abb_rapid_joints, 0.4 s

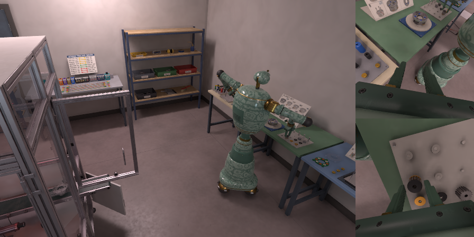R joints 73 58 -103 118 -139 82 -46, 349 -257 905, 0 0 -100, 100 -2 0, 42. L joints 47 128 -93 115 -28 65 -144, 184 463 1078, 38 -66 -65, -86 -51 0, 40. Torso joints 420. Base. Camera -1528 -1557 2198, 35 80 -49, 92 -40 0
T_ROB_R: MoveAbsJ [72.7,57.6,-102.6,118.1,-139.1,82.5,-45.9], vmax, fine, tool0;
T_ROB_R: g_MoveTo 42.3;
T_ROB_L: MoveAbsJ [46.9,127.9,-93.0,114.7,-28.3,64.6,-143.8], vmax, fine, tool0;
T_ROB_L: g_MoveTo 39.9;
Set_torso [419.9];
Set_base [0.0,0.0,0.0];

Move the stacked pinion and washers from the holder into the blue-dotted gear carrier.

T_ROB_R: MoveAbsJ [71.5,57.0,-102.8,116.8,-139.6,81.3,-45.6], vmax, fine, tool0;
T_ROB_R: g_MoveTo 47.3;
